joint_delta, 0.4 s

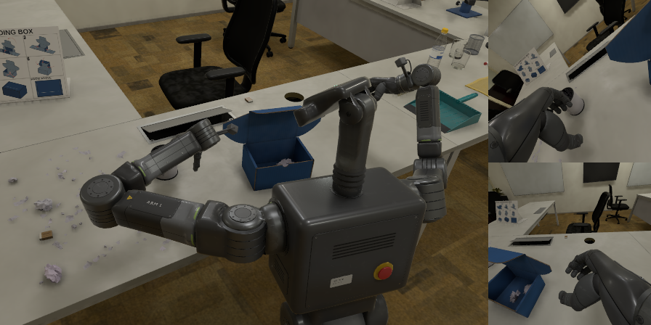R joints 63 43 4 86 73 -99 27, 561 -350 261, 0 65 -76, 100 0 0, 37, tips 15 21 124, 21 73 125, 4 72 125, -12 73 122, -28 75 109. L joints 92 58 -76 123 46 -86 76, 528 242 146, 15 2 -99, -96 -23 -15, 58, tips 15 -10 125, 21 -84 125, 4 -83 125, -12 -84 122, -27 -86 109. Torso joints 180. Base. Camera -514 435 963, 74 -27 -61, -29 -95 6

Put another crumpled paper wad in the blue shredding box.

R500500500500500500500499t500500500i500500500m500500500r500500500l500500500 L487618513430552595393499t500500500i500500500m500500500r500500500l500500500 B500500500
